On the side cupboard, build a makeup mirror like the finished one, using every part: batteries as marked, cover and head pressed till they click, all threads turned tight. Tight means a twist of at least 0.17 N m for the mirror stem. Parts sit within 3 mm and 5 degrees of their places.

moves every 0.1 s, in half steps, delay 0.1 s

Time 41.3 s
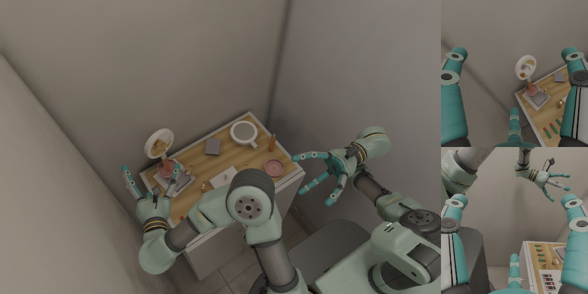C559 R556703337414508450456539581142t500418647i571541647m429541647e614766381 L444706344478522595593477527142t500582647i571459647m429459647e511652306

R501498498 L501498498
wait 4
L502496497
hold
hold
hold
R501498496502498501500t500501500i499500500m501500500 Lt500499500i499500500m501501500
R495506489513490502500t500509500i492496500m508496500 L508494498504502493500t500491500i492505500m508505500
R490518482526478505500t500512500i490494500m510494500 L516488498508504488500t500488500i490506500m510506500
R486536474541460507500t500511500i491494500m509494500 L527480499511510490500t500489500i490506500m510505500
R486554470547444512500t500508499i491495499m509495499 L539472499512516500500t500492500i491505500m510505500
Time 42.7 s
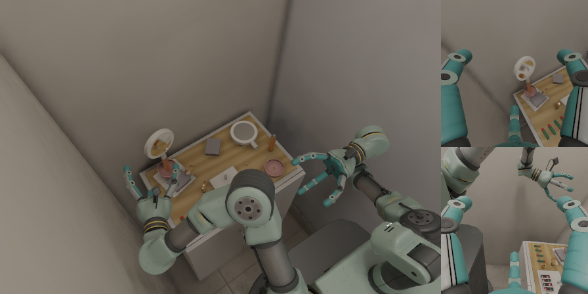C559 R555704335416510446452534581131t500426647i563537647m437537647e614765381 L445706344479521596593474526131t500574647i564463647m436463647e511651304

R499574473539428514500t500506500i491495500m509495500e505528482 L549464499512524518500t500494500i490506500m510505500
R515588481522418514500t500505500i491495500m509495500e511548469 L555460500510530533500t500495500i490506500m509506500
R539590495491418513500t500506500i490494500m510494500e526574450 L559456501508534543500t500495500i490505500m509506500
R562586507464426507500t500507500i490494500m510494500e540590435 L561452502505536547500t500493500i490506500m510506500
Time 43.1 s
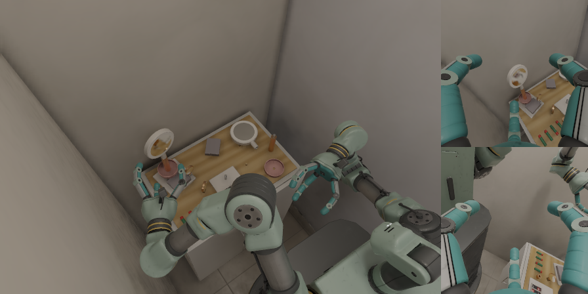C559 R554716331439520423424514564108t500436647i553531647m447531647e614769378 L452701344489514598597478514107t500564647i552470647m448470647e511647300

R579576521438440500500t500508500i490494500m510494500 L564446508504540538500t500492500i490506500m510506500
R588566529424452491500t500508500i490494497m510494497 L563438513501542527500t500491500i490506500m510506500
R590558538414466485500t500508500i490494494m510494494 L558432521494544513500t500492500i490506500m510506500
R590556542410474477500t500508500i490494490m510494490 L551426528486544503500t500492500i490506500m511506500
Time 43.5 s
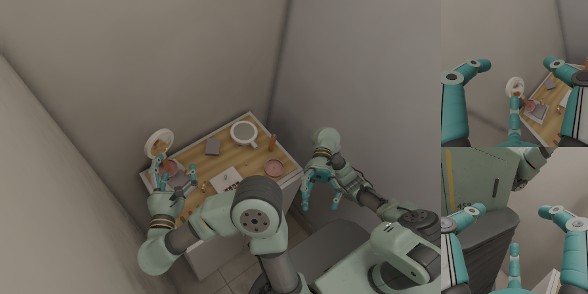C559 R566728333471495404407524527083t500445647i540523646m460523646e622785366 L463693346507511599600500493083t500555647i540477647m459477647e514644297

R586556544408482473500t500509500i489494489m511494489 L539424535475542498500t500492500i489506500m511506500
R580556545405486469500t500512493i490494492m510494492 L531422540468540501500t500489500i490506500m510506500
R575558547405490466500t500512490i491495496m509495496 L523422541462534506500t500488500i495503500m505503500
R567558547403494462500t500512487i492496498m508496498 L517420543458530513500t500487500i496502500m504502500
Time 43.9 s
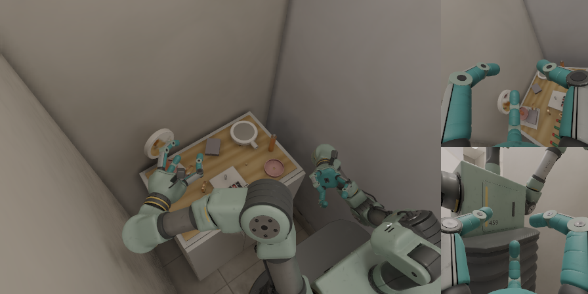C559 R580736340478451416410544498054t500457645i527515634m473515634e636799346 L470682351531522593595498469056t500544647i528484647m472484647e517641294

R556560549402496460500t500511492i495497499m505497499 L515422543456524524500m502501499
R544560553402498457500t500508496 L514424545456520531500t500497499i494504498m506504498
R531560559403502458500t500506499 L515430543458514539500t500496500i499500500m501500500
R519560565402504460500t500505500 L516434544459512545500t500496499i497502499m503501499
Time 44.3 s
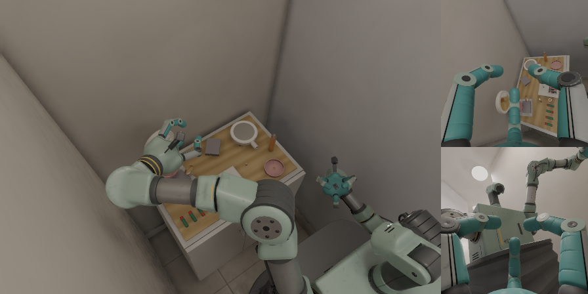C559 R589745349465420452421553468033t500472633i520511633m480511633e652805323 L473670358541547578589499455042t500532647i524486647m476486646e518641294

R508562572405506462500t500505500 L520438542462510551500t500493498i494503498m506503498
R499564578408508466500 L525444543464508555500t500498500i502499500m498499500
R491566583411512468500 L527452539467506557500
R486566587415514468500 L529458536471506555500
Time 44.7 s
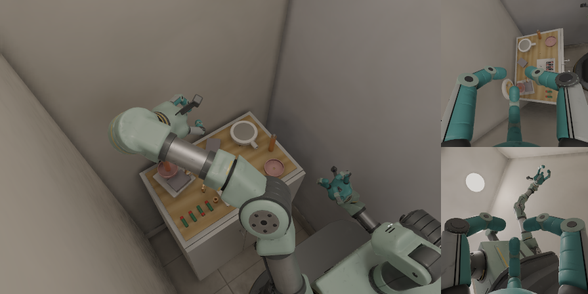C559 R591755362446416498431546443029t500478633i519511632m481511632e662804305 L476661365529573562585511448032t500526645i520489645m480488645e517644298

R485564586422518473500 L526468529478506548500m498499501
R485558581432518477500 L525476524484504539500
R488548569446518481500 L521482519487504534500
R491534554459514485500 L519486515489504531500
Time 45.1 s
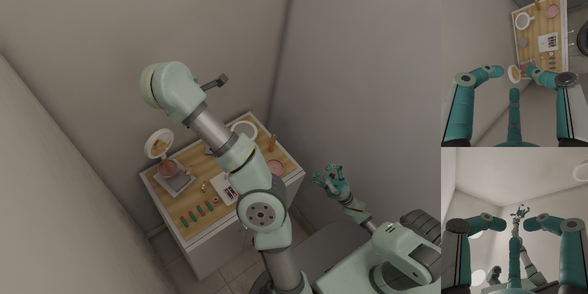C559 R588766378435433537432528433028t500478633i519511632m481511632e665802297 L479656370508586550578526443039t500528647i524486646m476486646e515647302

R494520532475510491500 L513490509493504522500
L508494503497502512500
R498502503 L504496498
hold
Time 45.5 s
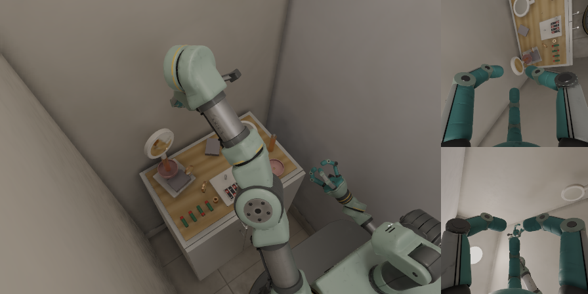C559 R587771385435446552429520433028t500478633i519511632m481511632e665802296 L481655372497589545573533440039t500528647i524486646m476486647e514649303

hold
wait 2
R499496497 L502498494
R499494497 L501498491
hold
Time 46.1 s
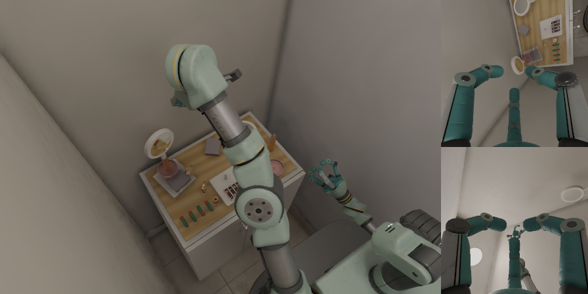C559 R587771385435446553429520433028t500478633i519511632m481511632e665802296 L481654372496589545572534440039t500528647i524486646m476486647e515649303

hold
hold
R499496497
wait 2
R499490497e504492505 L501492496e496496502
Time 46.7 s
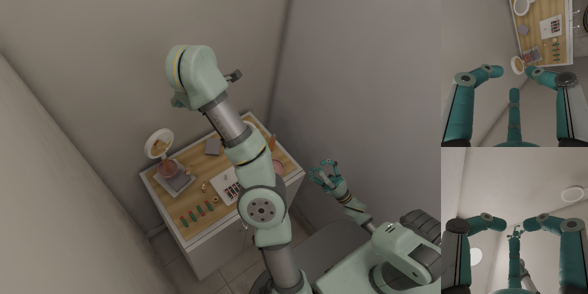C559 R587771385435446553429520433028t500478633i519511632m481511632e665802296 L481654372496589545572534440039t500528647i524486646m476486647e516648303

R499476497e504478505 L501478496e496482502
R501458496e504460505 L501460496e494464501
R501442496e502448504 L501442496e472458499
R499430497e502442504 L501428496e444460494
